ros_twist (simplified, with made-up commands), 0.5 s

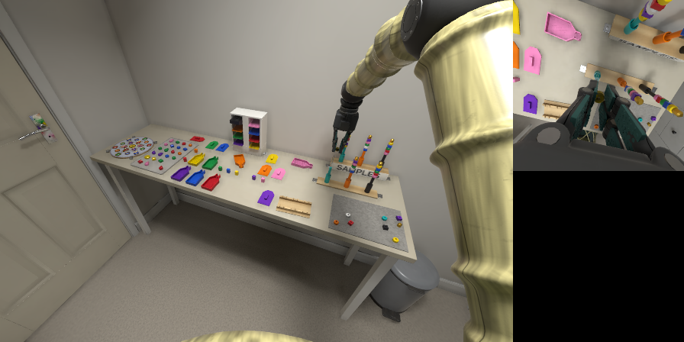R 914 -226 1011, 0 0 -100, -25 -97 0, 14. Camera 137 12 1456, 78 11 -62, 14 -99 0

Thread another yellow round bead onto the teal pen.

twist: {linear: {x: 0.013, y: 0.003, z: -0.002}, angular: {x: 0.00, y: 0.00, z: 0.00}}
gripper: {position: 0.000}
